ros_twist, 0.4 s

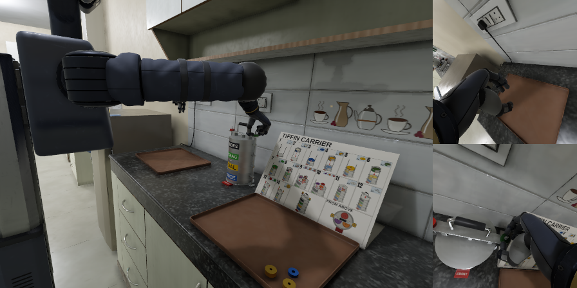R 706 -110 238, 5 20 -98, 96 -27 -1, 9, tips 18 29 107, 18 62 108, 6 44 68, -10 41 61, -21 40 55. L 591 356 317, 0 0 -100, -65 -76 0, 31, tips 14 -23 124, 24 -70 125, 6 -70 125, -10 -40 66, -22 -39 60. Base. Camera -26 -742 426, 61 76 -23, 78 -62 4

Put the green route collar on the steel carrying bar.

right_twist: {linear: {x: 0.000, y: 0.000, z: 0.024}, angular: {x: 0.00, y: 0.00, z: 0.00}}
right_gripper: {position: 0.018}
right_thumb: {thumb_x: 0.000, thumb_y: -0.020, thumb_z: 0.003}
right_index: {index_x: -0.002, index_y: 0.022, index_z: 0.002}
right_middle: {middle_x: 0.000, middle_y: 0.000, middle_z: 0.002}
right_ring: {ring_x: 0.000, ring_y: 0.000, ring_z: 0.000}
right_little: {little_x: 0.000, little_y: 0.000, little_z: 0.000}
left_twist: {linear: {x: 0.000, y: 0.000, z: 0.000}, angular: {x: 0.00, y: 0.00, z: 0.00}}
left_gripper: {position: 0.031}
left_thumb: {thumb_x: 0.000, thumb_y: 0.000, thumb_z: 0.000}
left_index: {index_x: 0.000, index_y: 0.000, index_z: 0.000}
left_middle: {middle_x: 0.000, middle_y: 0.000, middle_z: 0.000}
left_ring: {ring_x: 0.000, ring_y: 0.000, ring_z: 0.000}
left_little: {little_x: 0.000, little_y: 0.000, little_z: 0.000}
cmd_vel: {linear: {x: 0.000, y: 0.000}, angular: {z: 0.000}}
